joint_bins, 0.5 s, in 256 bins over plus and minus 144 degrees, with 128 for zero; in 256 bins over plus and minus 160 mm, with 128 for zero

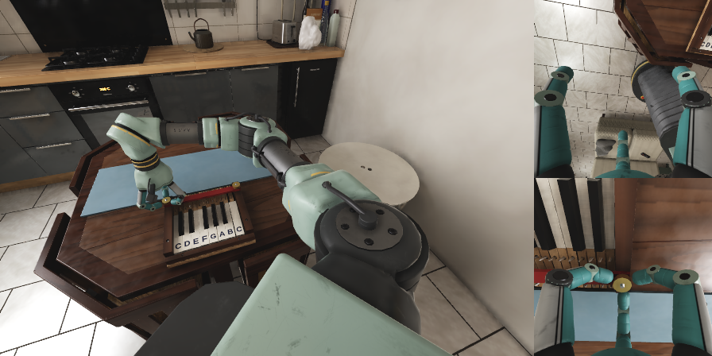R joints 77 39 -74 88 -141 120 162, 549 -242 807, 0 0 -100, 91 40 0, 29, tips 0 -24 132, 19 12 132, -19 12 132. L joints 123 24 -100 78 -105 124 -80, 524 137 1081, 0 0 -100, 0 -100 0, 142, tips 0 82 147, 71 -41 147, -71 -41 147. Torso joints 252. Base. Head -56 43. Camera 73 -69 1293, 41 -61 -68, -83 -56 0

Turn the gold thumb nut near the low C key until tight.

134 128 127 129 130 133 127 66 128 125 128 131 130 128 124 129 128 128 128 128 128 128 128 128 255 128 128 128 128 128 128 128 128 128 128 128 128 128 128 128
